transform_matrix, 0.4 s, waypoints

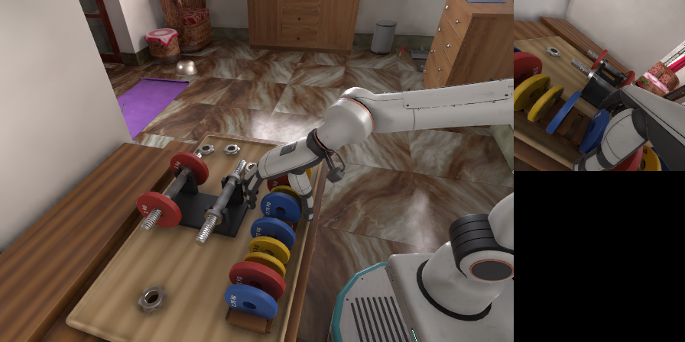R 503 -118 56, 0 1 -100, 95 -30 0, 124, tips 31 -6 177, 30 137 178, 6 142 178, -18 143 173, -39 147 146. Base. Camera 543 379 596, 2 -76 -65, -100 1 -4
matrix: 0.303 0.953 0.000 0.503 0.953 -0.303 0.009 -0.118 0.008 -0.003 -1.000 0.056; gripper: 0.124; thumb: 0.031 -0.006 0.177; index: 0.030 0.137 0.178; middle: 0.006 0.142 0.178; ring: -0.018 0.143 0.173; little: -0.039 0.147 0.146
base: 0.000 0.000 0.000

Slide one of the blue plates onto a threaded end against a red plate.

matrix: 0.304 0.953 0.002 0.503 0.953 -0.304 0.005 -0.117 0.005 0.000 -1.000 0.051; gripper: 0.122; thumb: 0.032 -0.002 0.177; index: 0.030 0.134 0.178; little: -0.039 0.148 0.146
